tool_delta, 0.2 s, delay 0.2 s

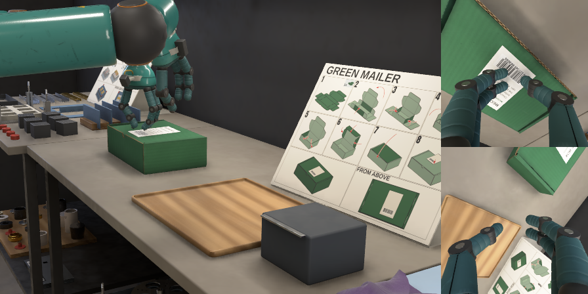R -89 191 1256, 18 94 30, 37 -34 86, 35, tips 0 -27 146, 12 25 147, -12 25 147. L -200 287 1487, 2 100 1, -93 2 38, 18, tips 0 18 145, 12 -18 147, -12 -17 146. Base. Camera 385, 0 23 97, 100 -1 0

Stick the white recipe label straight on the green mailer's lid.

R500500502500500500500t500500500i500500500m500500500 L508506516500501500501t500501500i500501500m500500500 B500500500
